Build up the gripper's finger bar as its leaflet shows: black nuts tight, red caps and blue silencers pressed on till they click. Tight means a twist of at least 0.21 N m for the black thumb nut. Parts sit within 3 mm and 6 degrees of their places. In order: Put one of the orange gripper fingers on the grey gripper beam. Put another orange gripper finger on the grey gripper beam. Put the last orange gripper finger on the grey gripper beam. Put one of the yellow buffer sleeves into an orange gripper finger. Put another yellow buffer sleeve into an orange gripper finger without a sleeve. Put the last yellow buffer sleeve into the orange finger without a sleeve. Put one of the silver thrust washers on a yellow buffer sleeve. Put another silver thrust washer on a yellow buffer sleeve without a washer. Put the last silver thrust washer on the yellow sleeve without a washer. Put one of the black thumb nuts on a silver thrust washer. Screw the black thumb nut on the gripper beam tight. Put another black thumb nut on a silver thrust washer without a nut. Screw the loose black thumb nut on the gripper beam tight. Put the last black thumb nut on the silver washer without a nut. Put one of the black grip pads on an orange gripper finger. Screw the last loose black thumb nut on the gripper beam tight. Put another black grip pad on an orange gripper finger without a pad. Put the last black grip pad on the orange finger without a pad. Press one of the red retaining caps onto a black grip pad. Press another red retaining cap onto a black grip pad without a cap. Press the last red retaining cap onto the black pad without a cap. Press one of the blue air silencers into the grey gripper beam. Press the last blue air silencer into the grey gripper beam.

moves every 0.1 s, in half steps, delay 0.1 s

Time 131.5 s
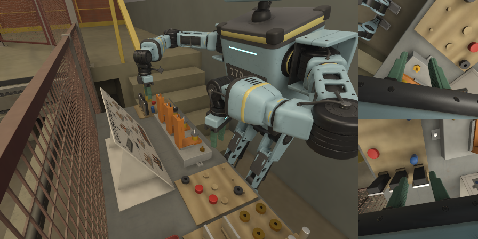C532 R452609495501600500540500408042e488543562 L532612387499600500448500415042e584554325

L533526397500412500500e604498475
L533526395497412499500
L528524401497416499500
L522520423498434501500
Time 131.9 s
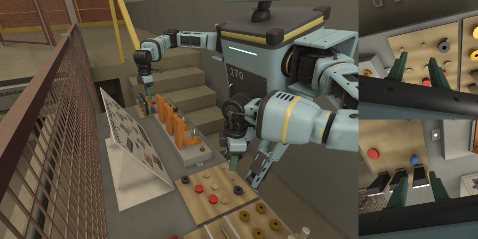C532 R452609495501600500540500408042e488543562 L539618364500600500512500401042e605554322

L517514449498456501500
L509506473500478500500
hold
hold
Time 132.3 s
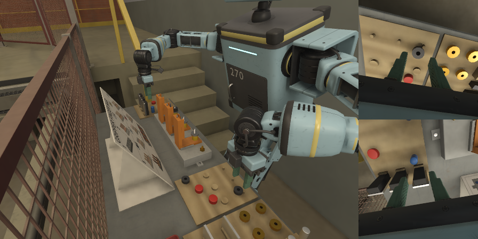C532 R452609495501600500540500408042e488544562 L542620355500600500540500408042e611554321

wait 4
R498500501
hold
hold
hold
L497526499
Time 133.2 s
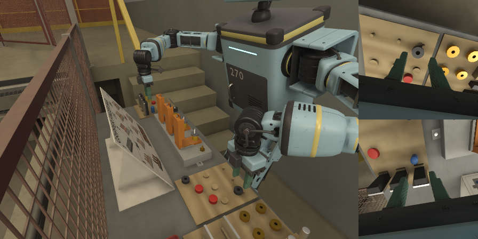C532 R452609495501600500540500408042e488544562 L542620355500600500539500408042e611554321

L495548498
L497554497
R500500500 L499542498
L502524499
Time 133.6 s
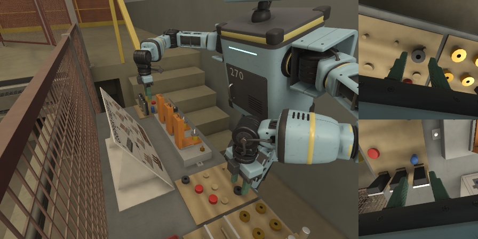C532 R452609495501600500540500408042e488544562 L541630354500600500539500408042e609557322

hold
L500502500
L500500500500500500460
L500500500500500500460
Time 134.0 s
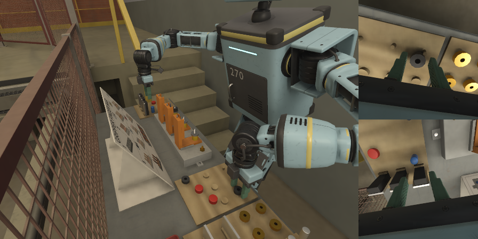C532 R452609495501600500540500408042e488544562 L541632354500600500539500408040e609557322

L500500500500500500467
hold
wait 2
L498484501
L499464503
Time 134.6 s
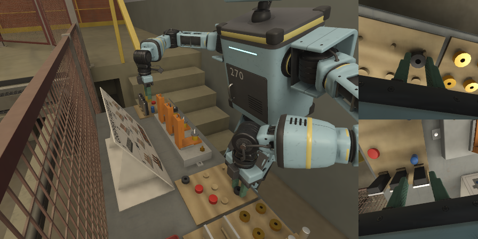C532 R452609495501600500540500408042e488544562 L541631354500600500539500408028e609557322

L495434510
L489410521e488468496
L478412543e463474499
L468430566e437486503
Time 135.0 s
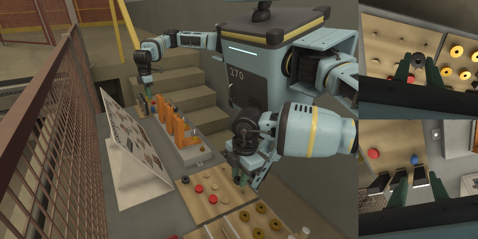C532 R452609495501600500540500408042e488544562 L540616358499600500539500408028e606552321

L459456584
L455476594
L451486600
L451490600
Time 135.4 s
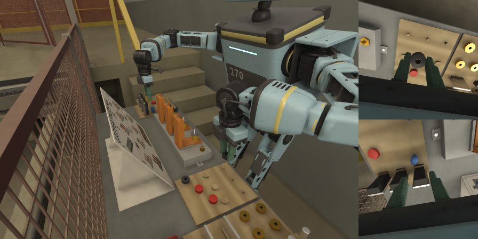C532 R452609495501600500540500408042e488543562 L531607376500600500539500408028e585553325

L451492602e391502544
L451492602e394498554
L453492600e401500561
L453490600501500502500e406500568
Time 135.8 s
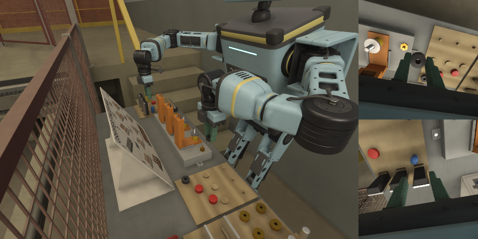C532 R452609495501600500540500408042e488543562 L521605398501600500539500408028e562553336

L451492602e411500575
L453492601e419500580
R500498500 L451490602e426496586
L453494600e435496587
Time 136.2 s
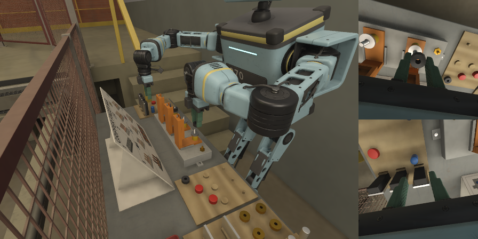C532 R452609495501600500540500408042e488543562 L510603420501600500539500408028e543553354

L458494591
L464496578
L473510553
L487522527
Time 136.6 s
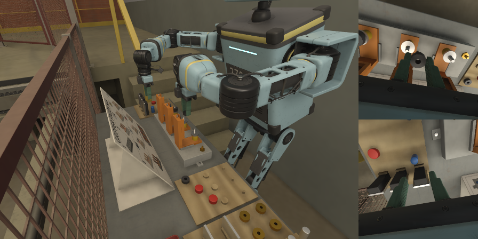C532 R452609495501600500540500408042e488543562 L501602439500600500539500408028e534553370

L495518508
hold
hold
hold
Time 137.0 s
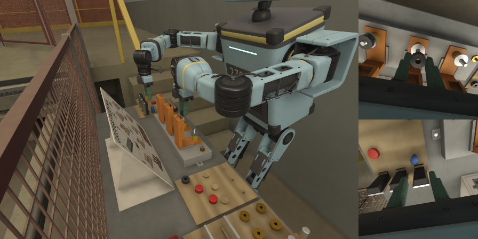C532 R452609495501600500540500408042e488543562 L500605441500600500539500408028e534554371

L500504500
L500508500
L501510502
L501510502
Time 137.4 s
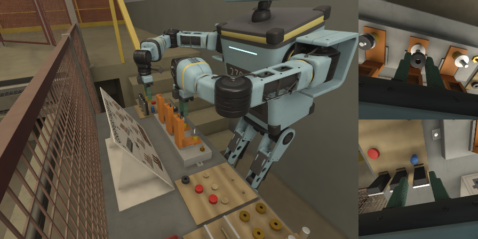C532 R452609495501600500540500408042e488543562 L500607441500600500539500408028e534555371

L500512500
L500512500
L500512500
L500508500
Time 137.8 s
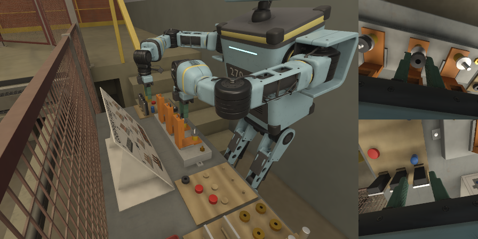C532 R452609495501600500540500408042e488543562 L500609441500600500539500408028e534556371

hold
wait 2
L500502500
L500508500
L500512500
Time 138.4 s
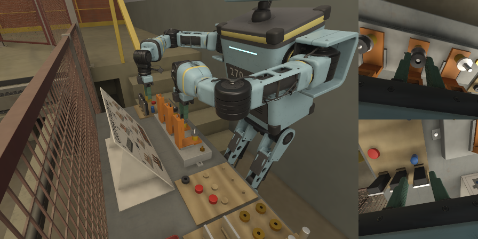C532 R452609495501600500540500408042e488543562 L500610441500600500539500408028e534557371

L500512500
L500510500
L500500500
hold
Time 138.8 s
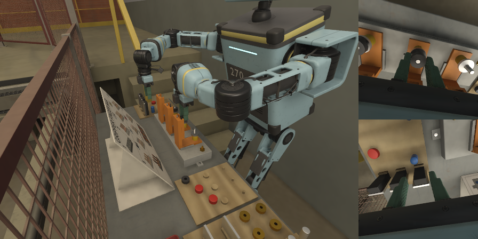C532 R452609495501600500540500408042e488543562 L500612441500600500539500408028e534558371

hold
hold
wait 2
L500500500500546500500
L501500502500592500500
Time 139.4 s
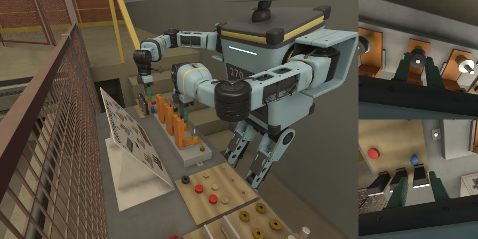C532 R452609495501600500540500408042e488543562 L500612441500600500536500407028e534557371

L501500502500608500500
L501500502502608499500e497488499
L501500502502608499500
L501500502502610499500
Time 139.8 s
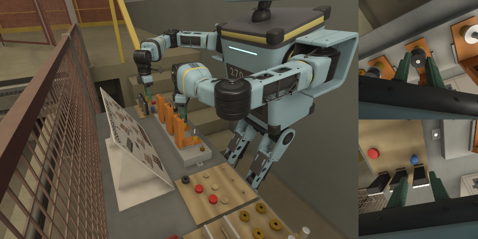C532 R452609495501600500540500408042e488544562 L500612441500600499458499409028e533555371

L501500504502610499500
L501500504502610499500e500490500
L501500504504610499500
L501500504503610497500
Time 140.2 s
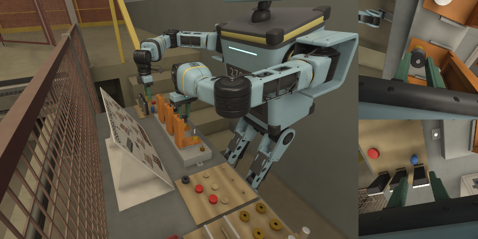C532 R452609495501600500540500408042e488543562 L500612441499600499405499469028e533554371

L502500506501612497500
L502500506501610497500e499490503
L504500505501610497500
L504500505501610497500
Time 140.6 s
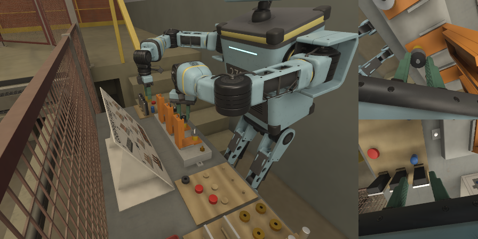C532 R452609495501600500540500408042e488543562 L500612441499600500413499549028e533552371

L504500505501610497500
L504500505501610497500
L506500504501610497500e497490503
L505500502501610497500
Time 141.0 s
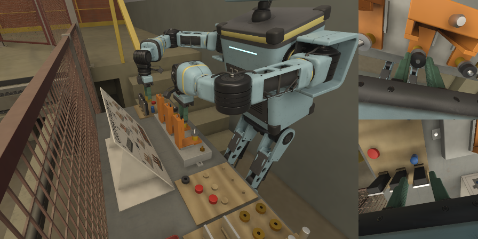C532 R452609495501600500540500408042e488543562 L500612441499600500477500597028e533551371

L505500502501608497500
L505500502499610498500
L505500502499610498500
L504500500501602497514e499492503
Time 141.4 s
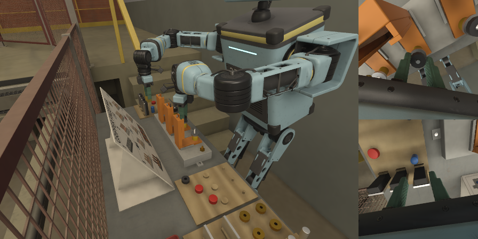C532 R452609495501600500540500408042e488543562 L500612441499600500556500583028e533551371

L504500500499564498509
hold
hold
L500500500500492500500
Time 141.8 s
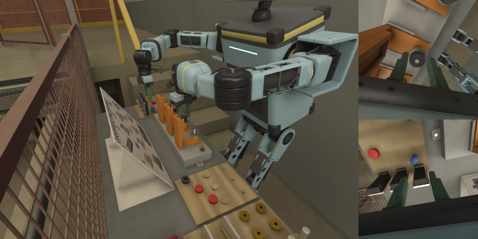C532 R452609495501600500540500408042e488543562 L500612441500600500583500556037e533550372

L500500500500450500500
L500500500500406500500
L500500500500384500500
L500500500500380500500e500502500
